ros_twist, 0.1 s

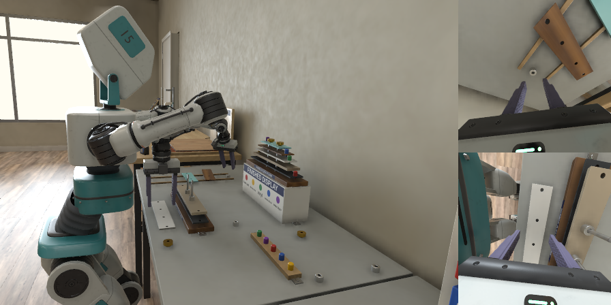R 239 -58 49, 0 0 -100, 100 -8 0, 79. L 699 341 65, 32 26 -91, -64 77 0, 45. Base. Camera -3 -1174 477, 41 89 -20, 91 -41 4

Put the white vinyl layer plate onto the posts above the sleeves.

right_twist: {linear: {x: 0.003, y: 0.001, z: -0.095}, angular: {x: 0.00, y: 0.00, z: 0.00}}
right_gripper: {position: 0.079}
left_twist: {linear: {x: 0.000, y: 0.000, z: 0.000}, angular: {x: 0.00, y: 0.00, z: 0.00}}
left_gripper: {position: 0.045}
cmd_vel: {linear: {x: 0.000, y: 0.000}, angular: {z: 0.00}}
